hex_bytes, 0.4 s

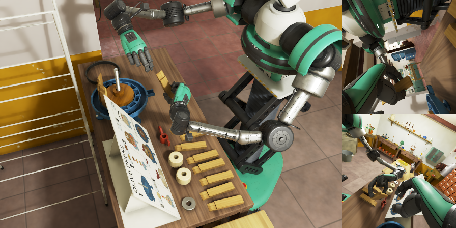R -72 730 896, 29 95 -14, 39 -25 -88, 24, tips 15 27 125, 23 66 126, 6 66 126, -10 41 66, -21 39 59. L 16 840 878, -58 34 74, -72 20 -66, 24, tips 15 -26 124, 23 -66 125, 6 -66 125, -10 -42 56, -22 -41 51. Base. Camera 1018, 2 74 67, 100 -2 0

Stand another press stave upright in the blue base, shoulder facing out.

96789B8777C28C058FBFA8008008008008008008008008008008008008008008007EE80880181C7EF823E79800800800800800800800800800800800800800800800800800800
